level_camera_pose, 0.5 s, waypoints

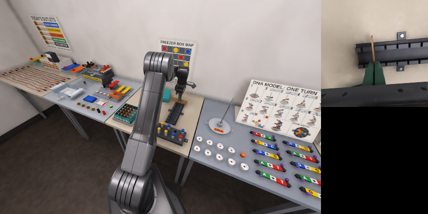R 151 569 728, 0 100 0, -41 0 -91, 1. Base. Camera 1443, 0 67 74, 100 0 0
R538642432500600500459500409001 B500500500

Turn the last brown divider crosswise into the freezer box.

R522634426500600500487500401000
